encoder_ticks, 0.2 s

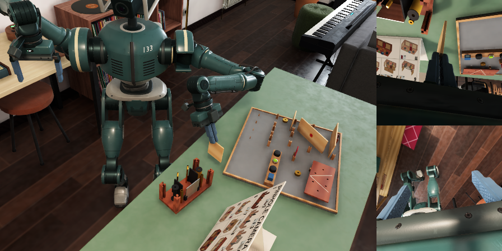R joints -17 139 41 92 -42 99 -148, 393 -276 395, 0 0 -100, 0 -100 0, 110. L joints 83 56 -70 118 -118 107 90, 474 294 188, 39 30 -87, -61 79 1, 3. Torso joints 335. Base. Camera 1298 68 976, -75 12 -65, 10 99 7
1851,3635,2519,3092,1568,3179,364,110,2989,2689,1255,3392,711,3268,3074,3,335,0,0,2048

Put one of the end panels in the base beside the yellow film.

1850,3636,2523,3087,1569,3185,364,110,3071,2619,1152,3347,736,3252,3153,0,333,0,0,2048
